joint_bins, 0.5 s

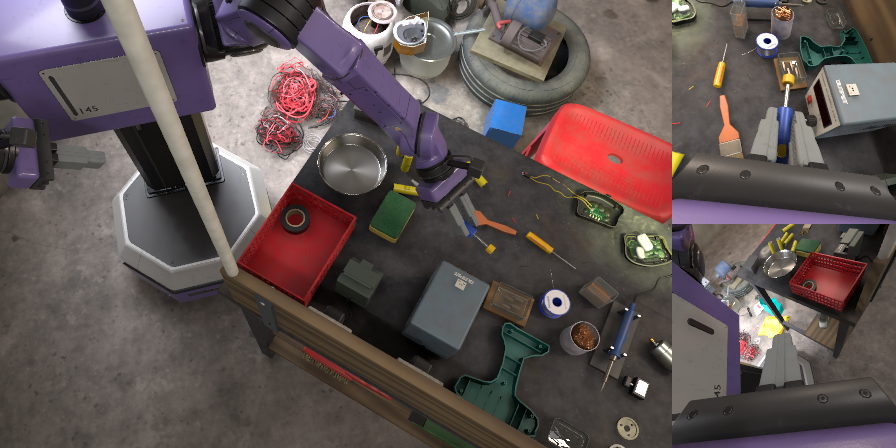R joints 132 66 78 137 129 60 -36, 296 -35 290, -8 76 -64, 99 -3 -16, 0. L joints 144 5 -45 115 -62 32 -128, 494 577 125, 65 36 -67, 49 -87 -1, 18. Torso joints 639. Camera 812 195 1086, -36 14 -92, 26 97 4

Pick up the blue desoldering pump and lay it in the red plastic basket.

128 128 128 128 128 128 128 0 157 141 115 132 30 174 113 0 128
